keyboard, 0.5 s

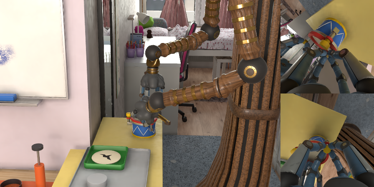R 66 699 1854, 0 100 0, 88 0 -48, 19, tips 0 -20 177, 19 0 177, 0 19 177, -20 -1 177. L 7 709 1737, -26 56 78, 17 83 -53, 11, tips 0 15 179, 16 0 178, 0 -16 179, -16 0 179. Camera 829, 0 32 95, 100 0 0

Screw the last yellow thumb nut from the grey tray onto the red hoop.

R> a1 f16 s1 x15 L> z3 thumb 0 1 0
